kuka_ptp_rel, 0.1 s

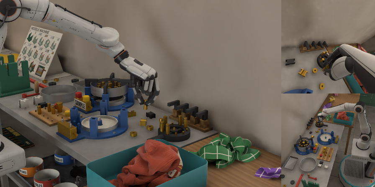R joints 13 17 101 -54 45 59, 672 -225 939, 3 -3 -100, 57 -82 4, 3, tips 21 53 176, 34 79 179, 8 77 178, -14 61 79, -31 60 72. Torso joints 437. Base. Camera -455 -1437 1513, 64 70 -31, 74 -68 -1

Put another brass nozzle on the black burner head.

PTP_REL {A1 1.70, A2 2.62, A3 -3.51, A4 1.63, A5 -0.41, A6 -2.75}
GRIP(0.0)
